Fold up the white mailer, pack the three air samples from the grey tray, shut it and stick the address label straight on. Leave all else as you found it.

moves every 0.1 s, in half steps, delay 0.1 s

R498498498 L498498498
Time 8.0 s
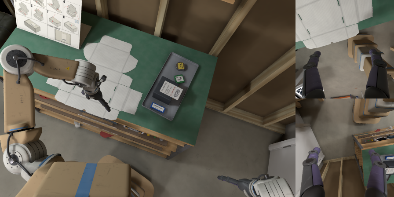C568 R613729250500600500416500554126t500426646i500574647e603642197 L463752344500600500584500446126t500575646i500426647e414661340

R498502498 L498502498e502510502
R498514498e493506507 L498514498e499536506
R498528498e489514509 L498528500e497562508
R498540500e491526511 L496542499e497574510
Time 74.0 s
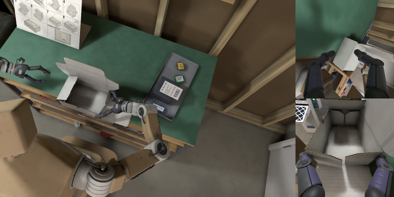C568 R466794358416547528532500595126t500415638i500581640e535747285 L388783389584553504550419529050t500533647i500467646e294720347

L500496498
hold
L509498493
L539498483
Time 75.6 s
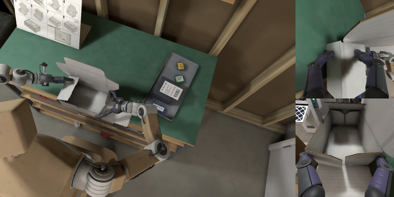C568 R466794358416547528532500595126t500415638i500581640e535747285 L418786384580554525559422481052t500533646i500465647e310727359

L516520488529486544500
L515524490526490548500
L513532490524494549500t500499500i500503500
L511542491521498555500t500494500
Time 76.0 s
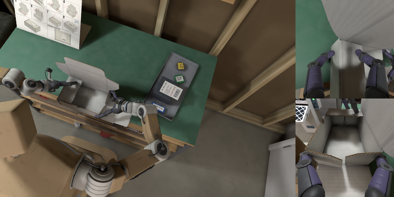C568 R466794358417547528532500595126t500415638i500582640e535747285 L420788383559566546581447474057t500539646i500465647e325726366

L512526500520496549500t500495499
L504512501512496530500i500504500
Lt500497500
Li500506500
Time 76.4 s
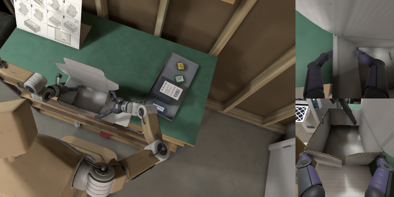C568 R466794358416547528532500595126t500414638i500582640e535747285 L422795382537574556593477469052t500534646i500465647e352724369

hold
hold
Rt500516507i500479508 Li500505499
L498504500501498506500t500492498i500514497e520490503
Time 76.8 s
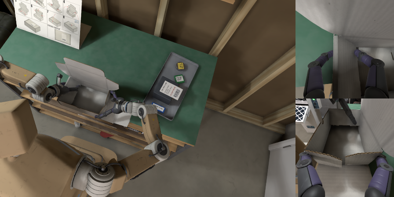C568 R466794358416547528532500595126t500414638i500582640e535747285 L422795382535575557593479470051t500533646i500466647e354724369

L496510499505500521500t500482495i500528492e559480496
L492512501508500529500t500473491i500539484e578476490
L490508501507498525500i500537485e566476488
L492504499504496515500t500481493i500536484e541486491
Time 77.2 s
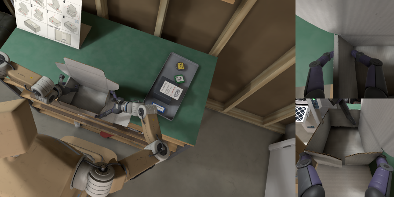C568 R466794358416547528532500595126t500414638i500582640e535748285 L421797383526576559595492468028t500521643i500476645e363721369

L492500499500498502500t500486496i500533486e504488501
L492496499497498494500t500487496e481488510
L494496497497498494500t500486495i500530486e483494508
Lt500484493i500528486
